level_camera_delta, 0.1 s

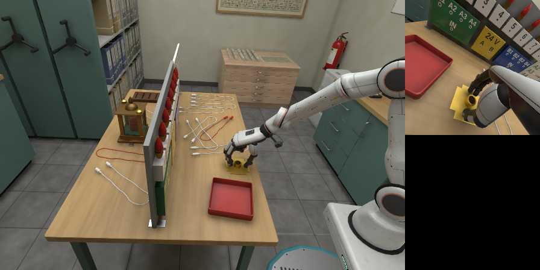R 213 727 829, -6 100 -1, -98 -6 18, 50, tips 21 31 176, 33 102 178, 9 102 178, -14 57 94, -30 55 85. Base. Camera 753, 3 57 82, 100 -6 0

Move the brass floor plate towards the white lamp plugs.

R498500502500500500501t500500500i500500499m500499500r500500500l500500500 B500500500
